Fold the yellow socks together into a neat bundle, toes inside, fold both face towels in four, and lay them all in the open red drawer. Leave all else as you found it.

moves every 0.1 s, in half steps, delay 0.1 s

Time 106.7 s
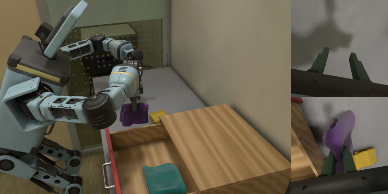C530 R483652499499600504477496597016e457606424 L480671579500600500510500401046e421611629

R541454478491494499500e499474512
R525472486494496498500
R512486494
hold
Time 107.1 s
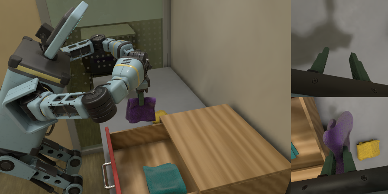C530 R489644496500600500475500597016e457603426 L480671579500600500510500401046e421611629

hold
hold
hold
hold
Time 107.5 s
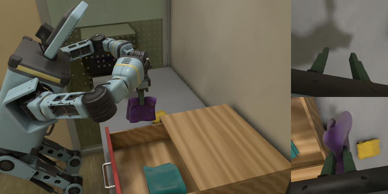C530 R489644496500600500475500597016e457602426 L480671579500600500510500401046e421611629

R498502499
hold
R500502500
hold
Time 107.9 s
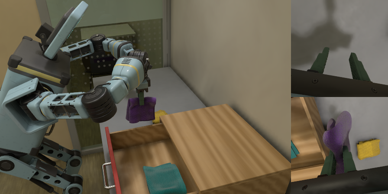C530 R489645495500600500475500597016e457603426 L480671579500600500510500401046e421611629

hold
hold
hold
hold
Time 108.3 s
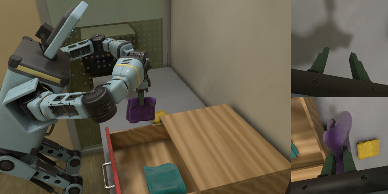C530 R489645495500600500475500597016e457603426 L480671579500600500510500401046e421611629

hold
hold
hold
hold
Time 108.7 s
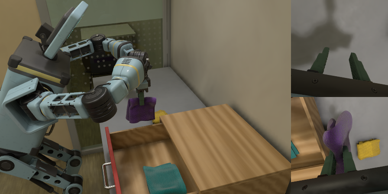C530 R489645495500600500475500597016e457603426 L480671579500600500510500401046e421611629

hold
hold
hold
R503502485
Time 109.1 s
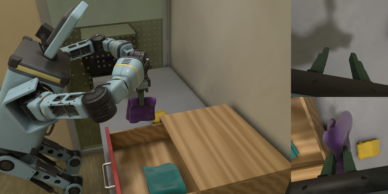C530 R489645495500600500475500597016e457603426 L480671579500600500510500401046e421611629

R508504469502500501500
R515508445506500502500
R522512425506500502500
R524518416509500501500e466518441
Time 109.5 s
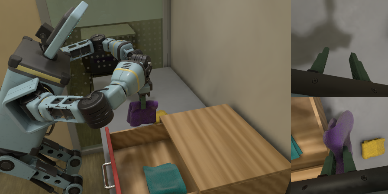C530 R492647484499600503475497597016e453606418 L480671579500600500510500401046e421611629

R521524419509500501500
R519534430509500501500
R516546440510500503500
R515552449512500501500
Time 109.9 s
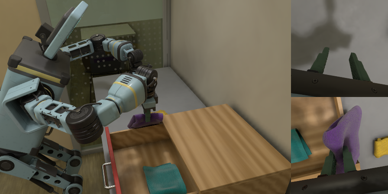C530 R496654469497599511475489596016e446612406 L480671579500600500510500401046e421611629

R512556452512500501500
R511560458509500501500
R509564460509500501500
R510566463509500501500
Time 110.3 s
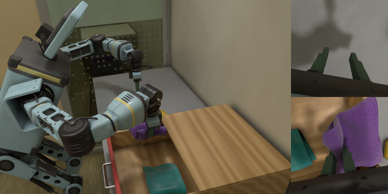C530 R499667459496598518474481595016e441618400 L480671579500600500510500401046e421611629

R510564463509502501500e485514484
R510558463509500501500
R510548463
R510540463
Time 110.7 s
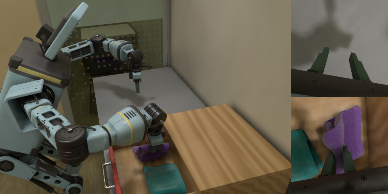C530 R501680451495597524475475594015e438622397 L480671579500600500510500401046e421612629

R509532464502502501500
R507520473
R505512484
R503504492
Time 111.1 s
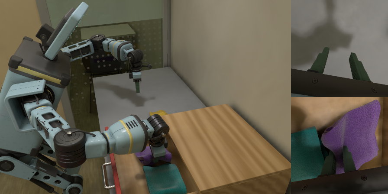C530 R503685445495597525475474593016e437623397 L480671579500600500510500401046e421612629

hold
hold
R500502500500500500540
R500502500500500500540
R498500499500500500540
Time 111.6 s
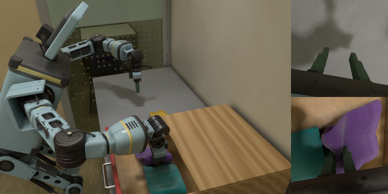C530 R503685444495597525475474593024e437623397 L480671579500600500510500401046e421612629

R500498500500500500529
hold
R500500500
hold
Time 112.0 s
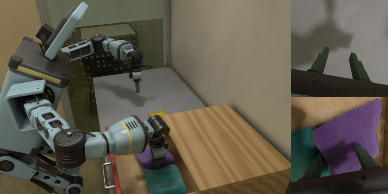C530 R503685444495597525475474593066e437623397 L480671579500600500510500401046e421612629

R501500498
R501498498
R500496497
R500492497
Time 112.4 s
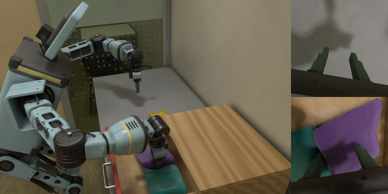C530 R503685444495597525475474593066e436623397 L480671579500600500510500401046e421612629

R501482496496500499500
R502468497491500499500
R504448505490500497500
R504432515488500496500
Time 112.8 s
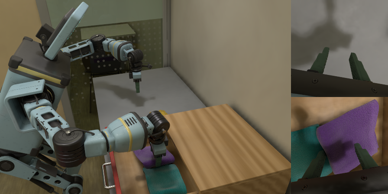C530 R503678444496598520475480595066e437621397 L480671579500600500510500401046e421612629

R507420535491500499500
R508414553
R510420571e536466539 Le499500502
R510432581502500501500e540464547
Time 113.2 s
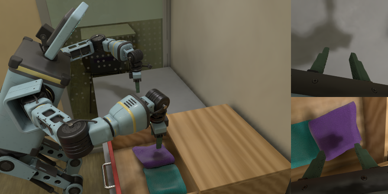C530 R505660454497599516475484595066e443615403 L480671579500600500510500401046e421612629

R512454595503500502500
R513478605503500502500
R514492614504500501500
R514500617504500501500e544488572
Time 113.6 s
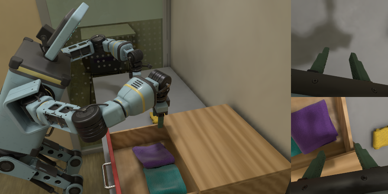C530 R508653477495598518475481595066e453612416 L480671579500600500510500401046e421612629

R514500617504500501500
R513502615
R513518608504500501500
R512536595
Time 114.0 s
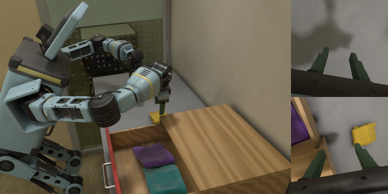C530 R511654502494598521475478594066e462611434 L480672579500600500510500401046e421612629

R510562579503500500500e523524561
R508584567503500500500e515532548
R508592557e511538543
R506588549503500500500
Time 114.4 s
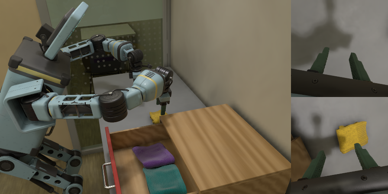C530 R513671518494597522476477594066e466618446 L480671579500600500510500401046e421612629

R505568538
R502544524
R502518511
hold
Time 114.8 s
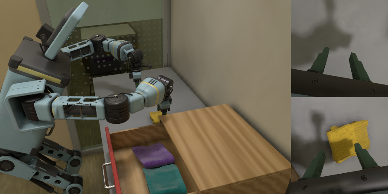C530 R513682524494597523476476594066e467623451 L480671579500600500510500401046e421612629

hold
hold
R500500500
R500512503
R501536506500498500500
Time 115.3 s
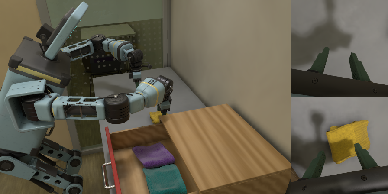C530 R513683524494597523475476594066e467624452 L480671579500600500510500401046e421612629

R501548508
R501544506500498500500
R500530503
R500518503
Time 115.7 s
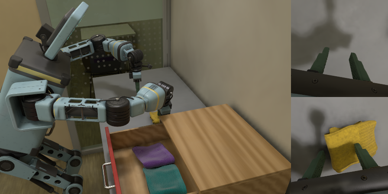C530 R513692525494597523474476594066e467629454 L480671579500600500510500401046e421612629

R500510503
R499508502
R499506502
R499506502
hold
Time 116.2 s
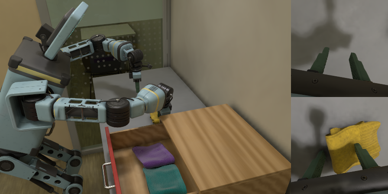C530 R514693526494597523474476594066e467630454 L480671579500600500510500401046e421612629

hold
R498508499502500501460
R500508497502500501460
R500506497500500500460
R500504497500500500460
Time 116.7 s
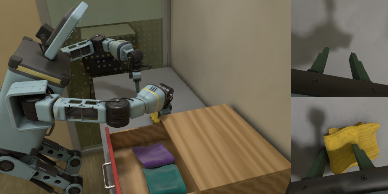C530 R514693525494597524474476593043e467630454 L480671579500600500510500401046e421612629

R501504496499500502490
R502508494499500502490
R499510494499500502490
R499506494498500499490
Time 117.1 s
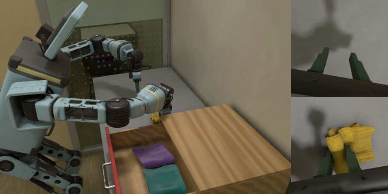C530 R514693525494597524474475593018e467630454 L480671579500600500510500401046e421612629

R499506494497500500491
R501506496499500502492
R500506497499500502493
R500508497497500500492
